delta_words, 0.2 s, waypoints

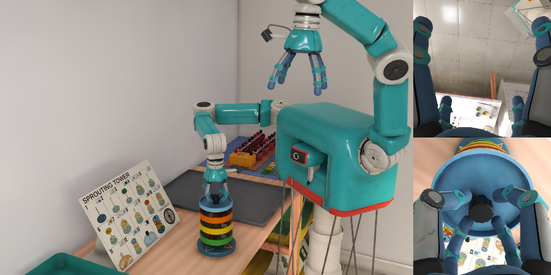R 21 708 1433, 0 100 1, -61 0 -79, 38, tips 0 -25 123, 25 0 123, 0 26 123, -25 0 123. L 210 201 989, -9 100 -4, -39 0 92, 126, tips 0 73 123, 73 0 123, 0 -73 123, -73 0 123. Base. Camera 916, -1 31 95, 100 2 0

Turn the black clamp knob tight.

R up 1 ccw 27 tipright 1 close 1t500500500i500500500m500501500r500500500 L right 0 B500500500
